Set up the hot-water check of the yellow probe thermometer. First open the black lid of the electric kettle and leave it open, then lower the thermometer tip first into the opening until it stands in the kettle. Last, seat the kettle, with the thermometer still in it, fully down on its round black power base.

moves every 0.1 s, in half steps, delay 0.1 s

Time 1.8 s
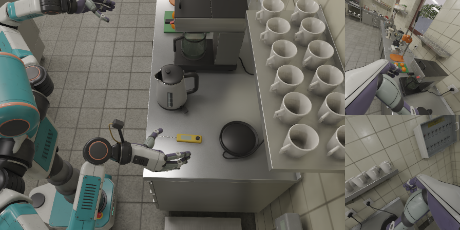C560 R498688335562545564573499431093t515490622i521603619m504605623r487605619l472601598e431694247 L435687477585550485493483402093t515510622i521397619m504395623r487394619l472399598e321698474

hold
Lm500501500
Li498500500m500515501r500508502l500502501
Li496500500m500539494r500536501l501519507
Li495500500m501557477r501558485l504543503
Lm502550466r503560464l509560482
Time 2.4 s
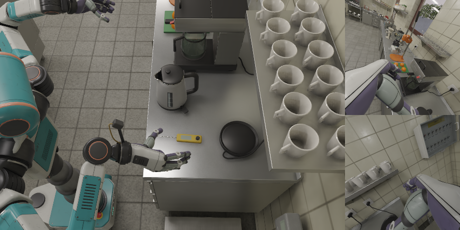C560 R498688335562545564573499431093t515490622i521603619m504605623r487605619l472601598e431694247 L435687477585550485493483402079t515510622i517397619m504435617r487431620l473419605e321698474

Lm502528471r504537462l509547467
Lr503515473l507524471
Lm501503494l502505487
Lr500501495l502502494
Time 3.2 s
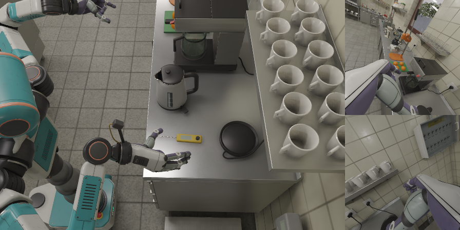C560 R499688335562545564573499431093t515490622i521603619m504605623r487605619l472601598e431694247 L436689477585550482490482402057t515504622i515401620m506464587r491469578l482468571e321698474

L535570505492522507500t500489500i500510502
L542584504490526508500t500495500i500501500
L552582503489526510500t500489500i500511501m500501498r500501498l501500498
L562574502490522514500t500502500i499500500m500500499r500500499l501500500e559500535
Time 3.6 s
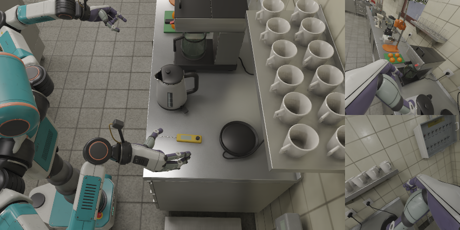C560 R499688335562545564573499431093t515490622i521603619m504605623r487605619l472601598e431694247 L444705477577552464474474407042t515494622i515410622m506464587r491469578l482468571e322701475

L578560500491518522500t500501500i500502501m500499500l500500501e587494550
L590546498491512529500t500501500i500501500m500499501
L596538496490508533500t500498500i500503501
L600534495490508533500t500495500i500506501l501499500
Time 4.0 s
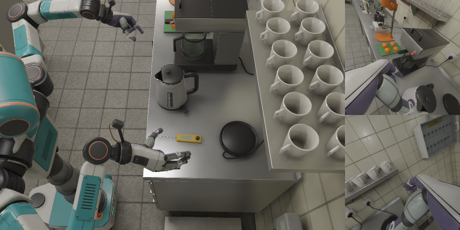C560 R499688335562545564573499431093t515490622i521603619m504605623r487605619l472601598e431694247 L461718477562562451469462413038t515492622i515415623m506463587r491469578l481468571e340700485

L601530492492506532500t500498500i499500500
L600530490495504534500i500499500
L595530486499504534500
L591530481504502535500
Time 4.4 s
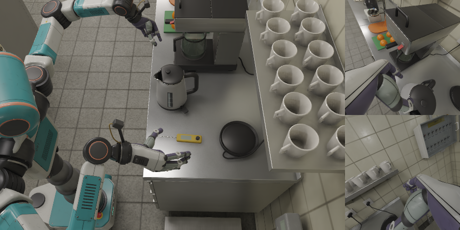C560 R499688335562545564573499431093t515490622i521603619m504605623r487605619l472601598e431694247 L483726475541572444476450417035t515489622i515416623m506463587r491468578l482467570e373702491

R497498499 L587528476509500533500e643520467
L583528471515500531500e637508454
L581528470518498532500e632498441
L580530468518498532500
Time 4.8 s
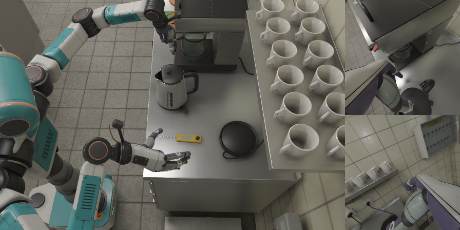C560 R498688335562545564573499431093t515490622i521603619m504605623r487605619l472601598e431694247 L503734469518585451490452413035t515490622i515415623m506463587r491468578l482467570e413706480

L576528469517498530500
L569528474516498526500
L557522480514498521500
L542514486512498515500
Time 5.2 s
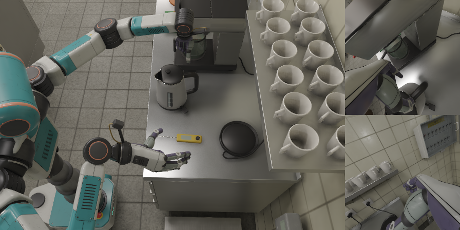C560 R499688335562545564573499431093t515490622i521603619m504605623r487605619l472601598e431694247 L516740463501591458499458409035t515490622i515415623m506463587r491468578l482467570e432705466

L527506493507500508500
L512502498
L504500501
hold
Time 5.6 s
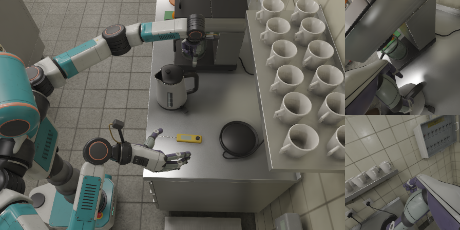C560 R498688335562545564573499431093t515490622i521603619m504605623r487605619l472601598e431694247 L521742462495592462502462408035t515490622i515415623m506463587r491468578l482467570e441703455

hold
hold
hold
hold
L499512496t500499500i500502500
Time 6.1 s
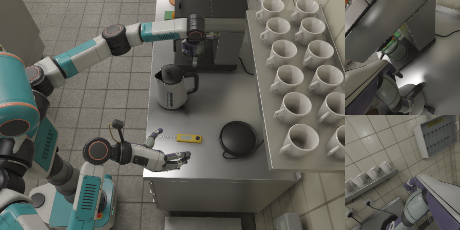C560 R498688335562545564573499431093t515490622i521603619m504605623r487605619l472601598e431694247 L521742462496592462501462407035t515490622i515415623m506463587r491468578l482467570e441703455

L497528491t500495500i500505500
L497546486t500492500
L497554484502498499500t500492500i500506500
L497550484t500499500i500505500
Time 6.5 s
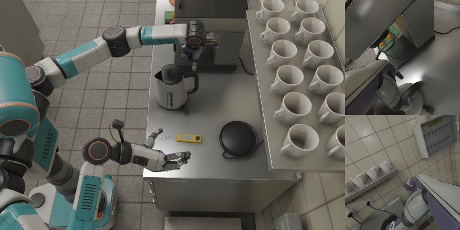C560 R498688335562545564573499431093t515490622i521603619m504605623r487605619l472601598e431694247 L521749459496593462502462407027t515484622i515420623m506463587r491468578l482467570e441706456

L497538486t500501500
L499526490t500501500
L498516494t500498500
L499506496t500497500
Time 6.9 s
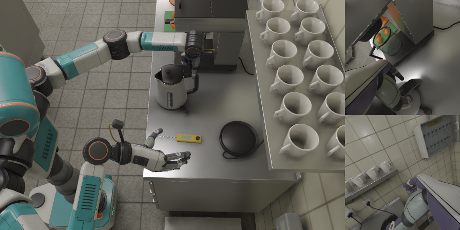C560 R498688335562545564573499431093t515490622i521603619m504605623r487605619l472601598e431694247 L520757457496593463502463407024t515483622i515424623m506463587r491468578l482467570e440711457

Lt500492498i500509499m500501499r500501499l501500500
Lt500499500i499500500m500501500r500501500l500500501
Lt500494499i500504500r500500499l501500500
Lt500501500i500498500m500500501r500499500l500500501
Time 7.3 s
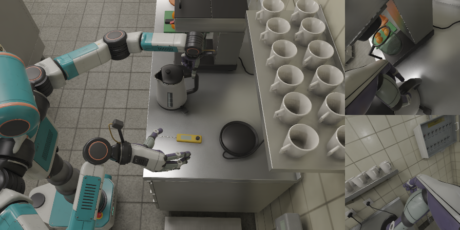C560 R498688335562545564573499431093t515490622i521603619m504605623r487605619l472601598e431694247 L520758456496593463502463407016t515477622i515428623m506464587r491469578l482468570e440712457

Lt500497500i500503500r500499500
Lt500497500i500503500r499500500
Li500502500r500501500
Lt500496500i500503500
Li500503500
